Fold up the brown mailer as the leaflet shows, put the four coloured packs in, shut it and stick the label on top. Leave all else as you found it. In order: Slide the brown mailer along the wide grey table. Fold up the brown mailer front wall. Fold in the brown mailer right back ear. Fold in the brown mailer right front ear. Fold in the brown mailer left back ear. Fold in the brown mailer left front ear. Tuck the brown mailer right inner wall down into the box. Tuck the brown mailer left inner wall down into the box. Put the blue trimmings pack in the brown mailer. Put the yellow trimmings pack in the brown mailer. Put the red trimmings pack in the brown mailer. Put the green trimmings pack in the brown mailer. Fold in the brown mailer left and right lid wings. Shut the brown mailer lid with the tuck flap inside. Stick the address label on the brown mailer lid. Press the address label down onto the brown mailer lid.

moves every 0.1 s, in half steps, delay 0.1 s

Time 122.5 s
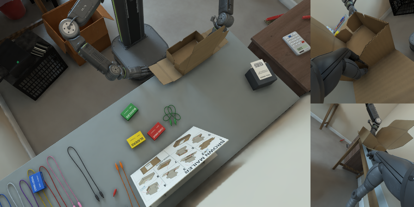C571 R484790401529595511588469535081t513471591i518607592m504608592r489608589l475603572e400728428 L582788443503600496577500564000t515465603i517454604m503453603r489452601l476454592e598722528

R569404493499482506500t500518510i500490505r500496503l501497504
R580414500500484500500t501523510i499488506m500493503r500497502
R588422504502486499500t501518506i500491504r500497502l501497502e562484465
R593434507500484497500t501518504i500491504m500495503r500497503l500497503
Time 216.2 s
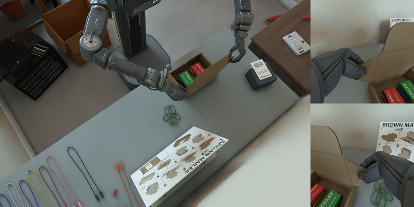C571 R540747355554575538557500418000t513535602i517547604m503548604r489547603l477548592e434706388 L601747398445574461442500582000t513465602i517453604m503453604r490453602l477452592e606711509

Rt503522488r501494497 Lt503476487i499514494
Rt503522488i500487495m500494498l500499500 Lt503476487i498515493m501507497r501503499l500501500
R497496505500508500500 L495496504500492500500m501507497r501502500l500501500e498484501
R496498511500524500500t503522488i500486494m501494498r500496498 L492498509500478500500t503476487i499516493
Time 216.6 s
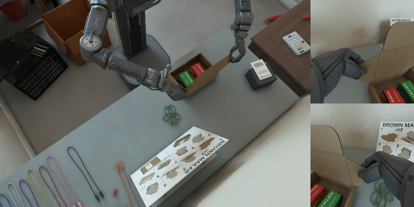C571 R540747355554575538558500418000t513537602i517547604m503547603r490546602l477547592e434706388 L601747398445574461442500582000t513464602i518454604m503454604r489454601l477455592e606711509

R493498516500536500500t503523487i499485493m501493497l500498500 L487498516500464500500r500503499l500501500
R490498523500544500500e502444512 L484500518500458500500
R490498526500544500500e495474507 L481500518500456500500
R493498523500546500500t503524487i493488495e493502501 L480500513500454500500
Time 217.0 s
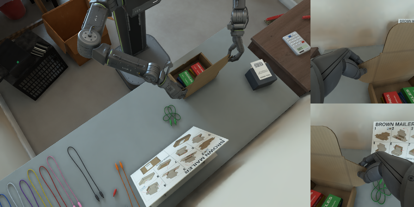C571 R539747356560575529543500410000t514536602i524545604m504547604r489547602l477545592e434698390 L600747399453575453429500571000t513464603i517454605m504454604r489453602l477456592e606706512

R496496521499548498500e500512497 L480500511500452500500
R498498520499548498500 L479500509500452500500
R499498521499548498500 L479498509500452500500e496498475
R499500521500548500500i499487494r501492497 L478498508500452500500e492494465
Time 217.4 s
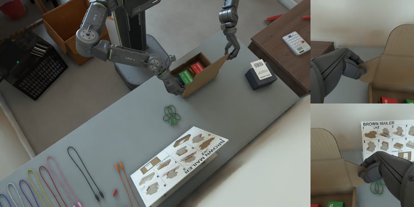C571 R538747359566575509514500401000t512537602i518546605m504548604r489549603l477545592e433699390 L597747401469575441412500547000t512464603i517455605m504453605r489452602l477456592e605705511

R502500522500548500500 L478500505500452500500e489492455
R503500523500548500500 L477500503500452500500
R504500525500548500500 L475500504500454500500
R506500526500548500500e565486501 L471500503500454500500m500509496r501505498e478488438
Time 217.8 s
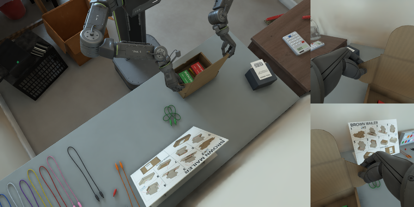C571 R538746362566575493490500401000t512537602i519546605m504548604r489549603l477545592e438698390 L595747402484575435403500524000t512464603i517454605m504453605r489452602l477456592e604704507

R510500528500546500500e573480505 L469500499500454500500e472476430
R515500531500546500500e581476512 L462500497501456502500e459450420
R522500534502534499500e579472516 L460500491500466500500e450436425
R531500532500518500500t505523487i498485492m500492496e567474516 L459500484500482500500e451438439
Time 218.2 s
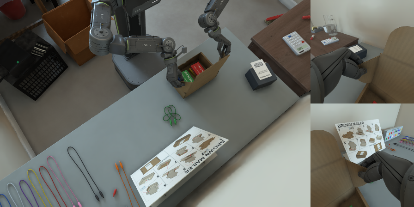C571 R540746366561574474461500408000t513537602i519547605m504547604r489547602l477545592e452694391 L591746402503574433400500495000t513464603i517454605m503454604r490455601l477456592e598697493

R534500529500502500500e548484512 L462502479500498500500i500517491m501507496r500501500e462456456
R534500524500492500500i496481491r501498499e532494508 L466502476501508502500
R529500520501488502500m500496498 L471502480501510502500t501477488i500520491r500501500
R521500514 Lt499479488i501522490
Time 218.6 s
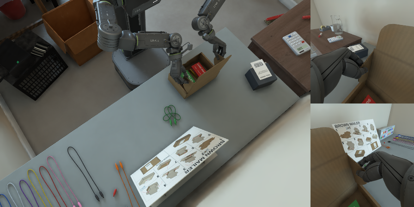C571 R544746369560574471457500410000t518537602i523551606m503545603r490542600l477545592e457692393 L586746399507574433400501490000t516463602i515450605m504453604r490456601l477456592e594691488

R513500510t498520489i501477490m501493497 Lt498480489i501521491m500509496
hold
Rt497518491i504479492m502490497 L488500494t496481490r500501500
R509498508502494496500
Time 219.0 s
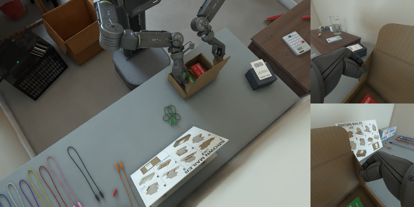C571 R545747370559575472459498409000t518540601i514554606m503549604r490542600l477545592e458691393 L585746398507574433400501491000t517462602i516448606m503453605r490458601l477456592e593691487

R510498510t498520488i500477491m500491497 Lt500477486i501521491m501508496
L488500494500508503500
R509500511
Lt499480488m501512495r500501500
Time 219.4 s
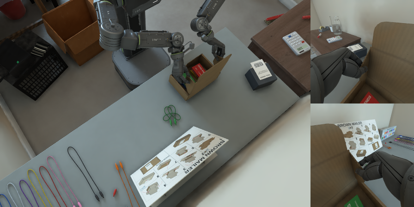C571 R545746370560575472458499409000t523540601i525555607m503546604r490542600l477545592e458691393 L585747398507574434400502491000t517460601i512446606m503450605r490459601l477456592e593691487

hold
Lt499481489i504524491
hold
hold
hold
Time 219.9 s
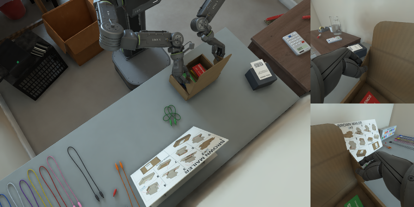C571 R545746370560575472458499409000t523540601i525555607m503546604r490542600l477545592e458692393 L585747398507575434400502492000t519459601i515444607m502451605r490459601l477456592e593691487

Lt496482490r500501500
hold
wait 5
R502500506502496499500 L493498501498504504500
R488500502502502499500e494496499 L504498512498498504500
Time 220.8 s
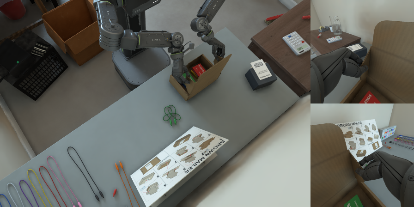C571 R545746370560575472458499409000t523540601i525555607m503546604r490542600l477545592e458692393 L585747398507575434400502491000t519459601i515444607m502451605r490460601l477456592e593691487

R477500493502504499500e487492500 L515498519498494504500t495483490r500501500
R469500484500504500500e479492499 L528500521498494501500i500525490
R471500483500496500500t497511494i493488496m501497498 L528500521498504501500t497490495i499511496m501504498
R474498487500482500500t501501499i500504501m500501500 L519500518500518500500t501498499i499496501m500498501r500501499
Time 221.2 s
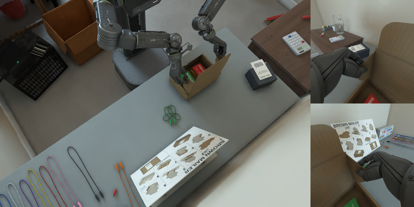C571 R541747367560575470456500410000t521538602i524549605m503546604r490544601l477545592e455690393 L589747401508574433401501488000t517463603i517451605m503454604r490459602l477456592e595691490

R481498495500470500500i501506501r500499499l500501500 L511500517501530502500m500497501r501501499
R484498500500464500500t502502499i503507501m500501500r500499499l500502500 L507500515501536502500t501497498i500493501m499497500r501501499l500498500
R486498501500462500500 L504500515500540500500t500496498i500497500r501502499l500499500
R487498500500460500500t500501499i500503500m500501500r500500499l500502500 L504498512500540500500t500497499i500498500m500498500r500501499l500498500
